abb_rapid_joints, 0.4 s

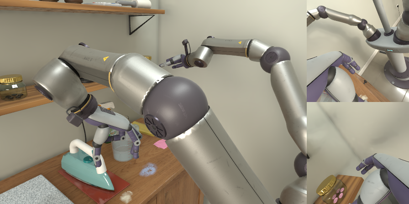R joints 6 25 64 113 -23 -53, 723 -403 404, 91 24 -34, 26 -97 0, 97, tips 17 -6 137, 28 108 138, 6 108 138, -11 30 88. L joints -8 28 64 17 101 -104, 448 215 269, 2 -2 -100, 43 90 -1, 84, tips 17 -1 137, 27 -101 138, 5 -102 138, -11 -30 88. Camera 61 556 603, 58 -74 -33, -79 -61 0
T_ROB_R: MoveAbsJ [6.2,24.6,63.7,112.9,-23.1,-52.8], vmax, fine, tool0;
T_ROB_R: g_MoveTo 97.4;
T_ROB_R: Set_thumb [16.5,-5.5,136.7];
T_ROB_R: Set_index [27.8,108.5,137.9];
T_ROB_R: Set_middle [5.5,108.4,138.3];
T_ROB_R: Set_ring [-10.9,30.3,87.9];
T_ROB_L: MoveAbsJ [-7.6,27.8,63.5,16.6,100.9,-104.2], vmax, fine, tool0;
T_ROB_L: g_MoveTo 83.8;
T_ROB_L: Set_thumb [16.7,-1.2,137.0];
T_ROB_L: Set_index [27.1,-101.4,138.0];
T_ROB_L: Set_middle [5.5,-101.6,137.9];
T_ROB_L: Set_ring [-10.9,-30.1,87.6];

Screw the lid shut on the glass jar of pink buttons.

T_ROB_R: MoveAbsJ [6.6,22.8,66.0,112.6,-22.7,-52.4], vmax, fine, tool0;
T_ROB_R: g_MoveTo 97.6;
T_ROB_R: Set_index [27.8,108.4,137.9];
T_ROB_R: Set_middle [5.5,107.7,138.3];
T_ROB_R: Set_ring [-10.8,31.1,87.8];
T_ROB_L: MoveAbsJ [-7.7,27.8,63.6,16.5,100.9,-104.2], vmax, fine, tool0;
T_ROB_L: Set_thumb [16.5,-0.7,137.0];
T_ROB_L: Set_index [27.2,-101.3,138.0];
T_ROB_L: Set_middle [5.5,-101.5,137.9];
T_ROB_L: Set_ring [-10.9,-30.4,87.4];
